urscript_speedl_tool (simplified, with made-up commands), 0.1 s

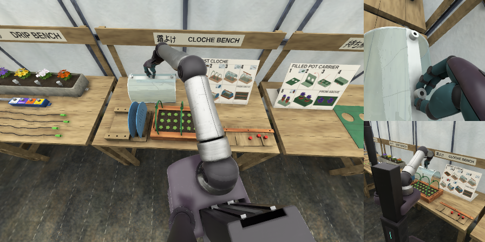R -208 625 732, 0 100 0, -87 0 49, 12, tips 15 32 124, 24 60 126, 6 58 125, -9 40 59, -21 40 54. Base. Camera 787, 0 86 51, 100 0 0

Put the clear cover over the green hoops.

speedl(in_tool([0.007, -0.002, -0.088, 0.00, 0.00, 0.00]), a=5)
rq_move(255)
set_thumb([0.000, 0.000, 0.000])
set_index([0.000, 0.000, 0.000])
set_middle([0.000, 0.000, 0.000])
set_ring([-0.009, 0.006, -0.003])
set_little([-0.004, 0.009, -0.007])
set_base([0.000, 0.000, 0.00])
